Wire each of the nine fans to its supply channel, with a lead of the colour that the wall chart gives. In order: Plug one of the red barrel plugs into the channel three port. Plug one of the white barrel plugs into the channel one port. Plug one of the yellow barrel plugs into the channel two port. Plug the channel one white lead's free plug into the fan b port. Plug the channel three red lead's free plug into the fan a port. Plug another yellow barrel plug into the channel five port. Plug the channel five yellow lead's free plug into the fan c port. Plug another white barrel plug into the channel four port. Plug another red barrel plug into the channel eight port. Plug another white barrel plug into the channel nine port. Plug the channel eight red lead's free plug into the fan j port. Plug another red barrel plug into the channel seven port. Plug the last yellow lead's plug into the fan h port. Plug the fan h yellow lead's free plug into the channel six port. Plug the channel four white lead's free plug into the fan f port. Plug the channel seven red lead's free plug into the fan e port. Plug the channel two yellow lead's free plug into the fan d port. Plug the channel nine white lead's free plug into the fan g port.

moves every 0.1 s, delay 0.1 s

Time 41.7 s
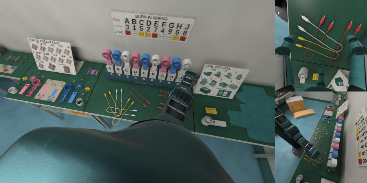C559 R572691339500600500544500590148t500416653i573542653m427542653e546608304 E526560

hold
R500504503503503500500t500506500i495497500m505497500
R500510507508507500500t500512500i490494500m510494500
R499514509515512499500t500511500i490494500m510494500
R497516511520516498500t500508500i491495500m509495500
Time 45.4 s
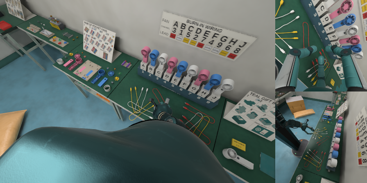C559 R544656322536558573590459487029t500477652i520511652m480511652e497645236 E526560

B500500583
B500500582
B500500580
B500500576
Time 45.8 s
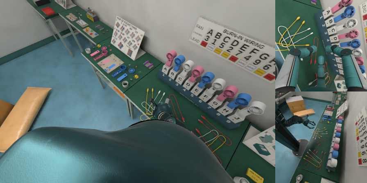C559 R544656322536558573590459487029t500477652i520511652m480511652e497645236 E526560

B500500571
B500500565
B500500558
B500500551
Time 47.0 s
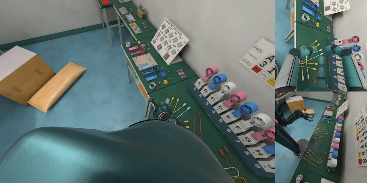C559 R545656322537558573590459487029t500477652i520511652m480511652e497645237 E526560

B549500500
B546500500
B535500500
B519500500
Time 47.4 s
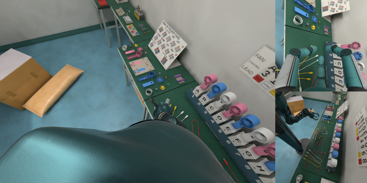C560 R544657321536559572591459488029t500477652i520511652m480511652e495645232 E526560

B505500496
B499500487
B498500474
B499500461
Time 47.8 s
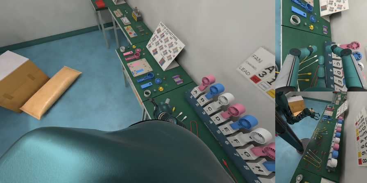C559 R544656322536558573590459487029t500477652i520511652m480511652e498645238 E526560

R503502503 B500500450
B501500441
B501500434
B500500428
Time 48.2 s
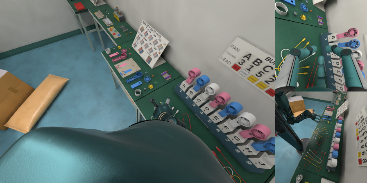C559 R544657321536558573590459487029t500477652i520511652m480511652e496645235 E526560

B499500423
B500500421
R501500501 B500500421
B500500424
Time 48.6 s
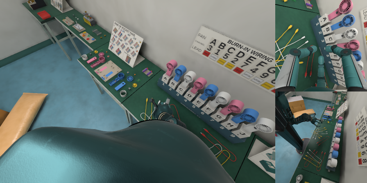C559 R544656322536558573590459487029t500477652i520511652m480511652e497645236 E526560

B500500428
B500500433
B500500441
R499500500 B500500451
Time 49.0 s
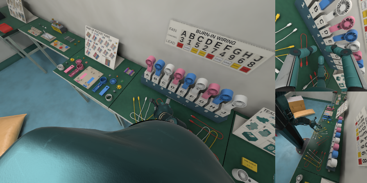C559 R545656321536558573590459487029t500477652i520511652m480511652e497645236 E526560

B500500462
R499500501 B500500473
B500500485
R499500500
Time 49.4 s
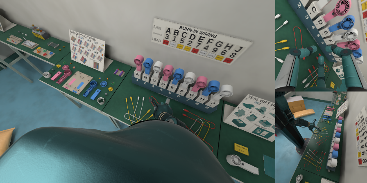C559 R544656322536558573590459488029t500477652i520511652m480511652e497645236 E526560

hold
hold
hold
hold
hold
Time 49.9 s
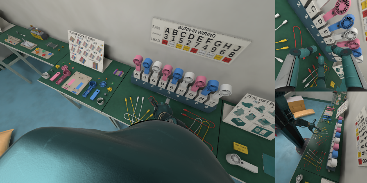C559 R544656322536558573590459487029t500477652i520511652m480511652e497645236 E526560

R500502500
R500507500e500508500
R500515500e500517500
R500522500e500522500
R500527500e498522498
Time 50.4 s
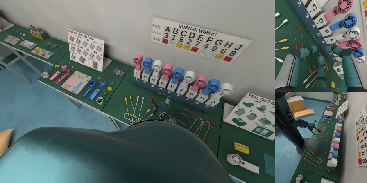C559 R544657322536558573590459487029t500477652i520511652m480511652e497645236 E526560

R500526500e499521499
R500523500e500521500
R500521500e500521500
R500521500e500521500
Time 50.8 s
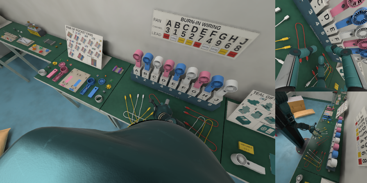C559 R544658322536558573590459487029t500477652i520511652m480511652e496645235 E526560

R500521500e500521500
R500517500e501521501
R500511500e503518503
hold
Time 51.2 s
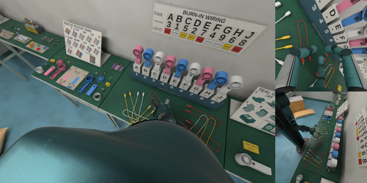C559 R544658321536558573590459487029t500477652i520511652m480511652e496645235 E526560

hold
hold
hold
hold
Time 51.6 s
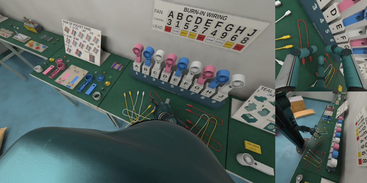C559 R544656322536558573590459487029t500477652i520511652m480511652e497645236 E526560

R500500500 E493496
E471485
E441469
E416456
E409452
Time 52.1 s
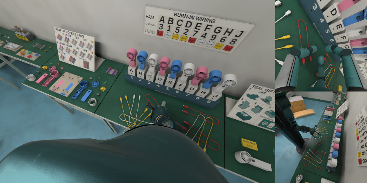C556 R535657325529558576591459496029t500477652i520511652m480511652e497646235 E521557

E424460
hold
hold
hold
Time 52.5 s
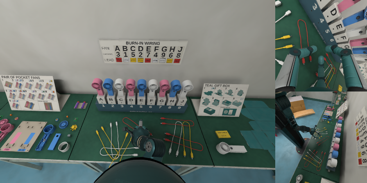C546 R503660328502558581587459527029t500477652i520511652m480511652e496649231 E502547

hold
hold
hold
hold
R499504501501495496500
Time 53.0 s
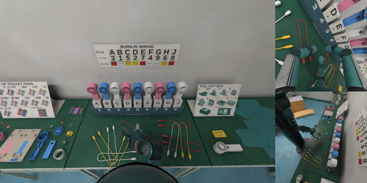C545 R501661328500558581587459529029t500477652i520511652m480511652e496649230 E500546

R499508501503489492500
R498511502504483487500
R498514502504479484500
R497516503505477483500
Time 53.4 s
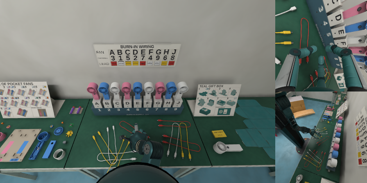C545 R500664329493555583573446542029t500477652i520511652m480511652e496649231 E500546

R498516503505476483500
R499515503505475483500
R499514503505475483500
R499514502504475483500
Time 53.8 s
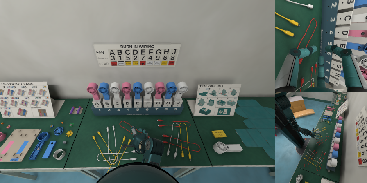C545 R499671330476552582539428557029t500477652i520511652m480511652e497650234 E500546

R500514503504475484500
R501513503503474484500
R501512503503474484500
R501511502503474484500
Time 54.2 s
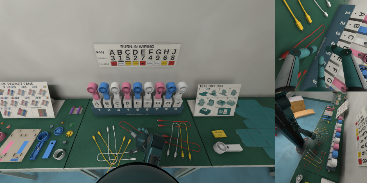C545 R499677331459556572498420560029t500477652i520511652m480511652e500650240 E500546

R502510502502474485500
R502509503501473485500
R503508503501473486500
R503507503500473486500
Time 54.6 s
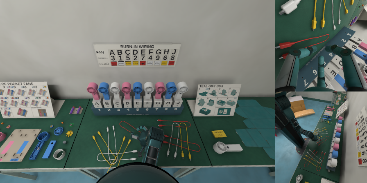C545 R499681331447564555458423549029t500477652i520511652m480511652e502650247 E500546

R504506504499473486500
R504505504498473486500
R504504504497473487500
R504502504496473487500
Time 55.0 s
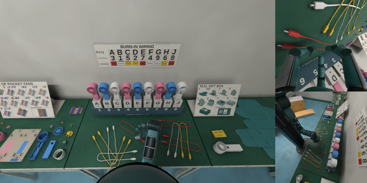C545 R501684332443576531429435527029t500477652i520511652m480511652e505649257 E500546

R504502505496472487500
R504501505495472488500
R504501505494473488500
R504501506493473487500
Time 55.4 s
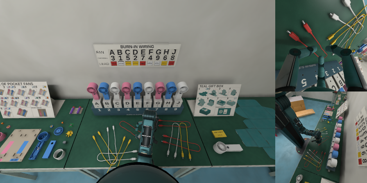C545 R503685333450587503413450497029t500477652i520511652m480511652e505646268 E500546

R504501506492473487500
R504501506491474488500
R503501506490474489500
R503502506490474488500
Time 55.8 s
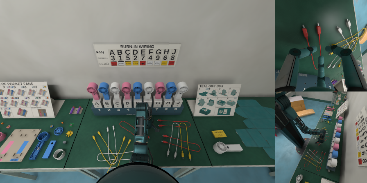C545 R505686335471593476412464468029t500477652i520511652m480511652e503643278 E500546

R503503506489474488500
R503503507489475488500
R503503507489475489500
R502503507488475489500
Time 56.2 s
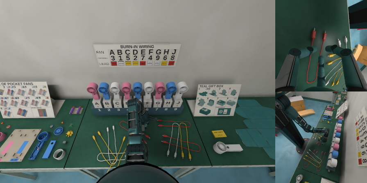C545 R507687337501589455424471441029t500477652i520511652m480511652e499638287 E500546

R502503508487475489500
R502503509487476489500
R502503509487477490500
R502502508489481492500
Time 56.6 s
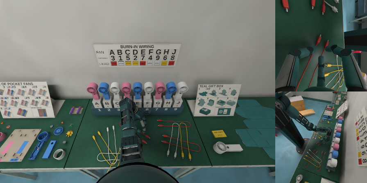C545 R509688340533576444445467423029t500477652i520511652m480511652e493633294 E500546

R502501506492486494500
R501500503496493497500
hold
hold
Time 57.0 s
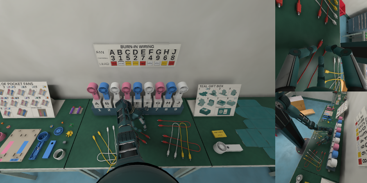C545 R511688343548567443456463419029t500477652i520511652m480511652e489629298 E500546

R500500500500500500500
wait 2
R506504492
R513509483
R517514479500501500500
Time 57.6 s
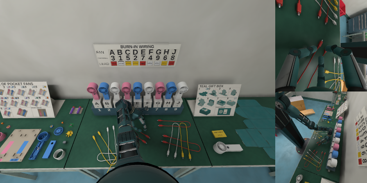C545 R511688341548567443456463418029t500477652i520511652m480511652e489630296 E500546

R516516481
R511517487500501500500
R506515493
R502511498
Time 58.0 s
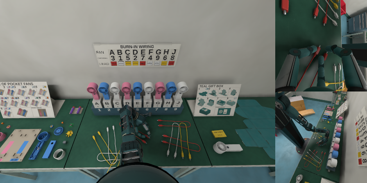C545 R517695334547567443455463419029t500477652i520511652m480511652e493636289 E500546

R500507499
Rm500500501
R499506498500500501500t500502501i497498500m502499501
Rm502499501
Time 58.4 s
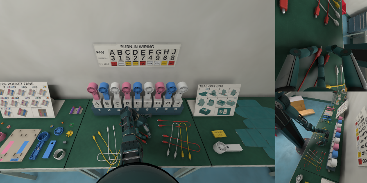C545 R518697334548567443454463419027t500479651i520511652m481511652e493636290 E500546

Rt500502502m503498501
Rt500502501i497498500m502499501
Ri497498501m502499501
Rt500503499i495497498m505497498
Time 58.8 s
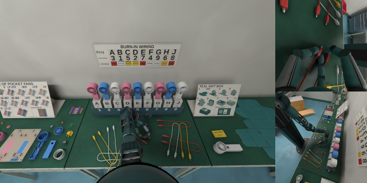C545 R518697334548567443455463419018t500485652i516509652m485508652e493636289 E500546

Rt500514493i482489488m519489488
Rt500522486i473484478m528484478
R500500498t500524484i474485478m531482474
R500493499t500525483i483490485m532482473
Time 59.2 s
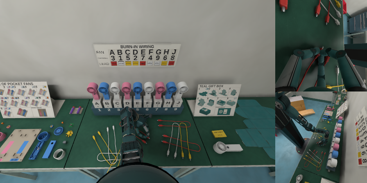C545 R518698334547567443455463419003t500488650i502501644m488507650e493636289 E500546

R500486499i485491488
R500478500t500520487i491495494m526485480
R500480500t500517490i494497497m522487484
Rm522486484
